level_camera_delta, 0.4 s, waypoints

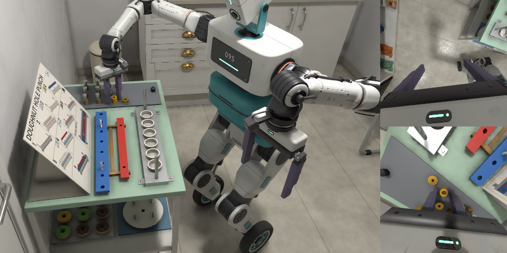R -274 943 1312, 0 100 0, -76 0 -65, 38. L 227 672 637, 0 100 0, -61 0 79, 128. Base. Camera 972, 4 64 77, 100 -6 0

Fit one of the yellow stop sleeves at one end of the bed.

R500504499500500500485 L500500500 B500500500
